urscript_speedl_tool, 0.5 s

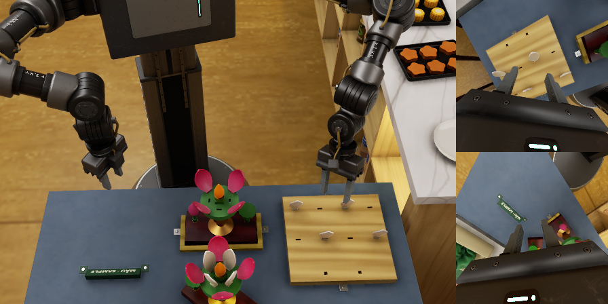R -311 1117 823, 1 100 0, 49 -1 87, 38. L 260 1201 827, -5 94 -35, -79 18 59, 56. Base. Camera 1382, -1 78 63, 100 2 0

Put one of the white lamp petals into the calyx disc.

speedl(in_tool([0.000, 0.000, 0.000, 0.00, 0.00, 0.00]), a=5) # right
rq_move(167) # right
speedl(in_tool([-0.121, -0.174, 0.095, 0.18, 0.27, -1.02]), a=5) # left
rq_move(126) # left
set_base([0.000, 0.000, 0.000])
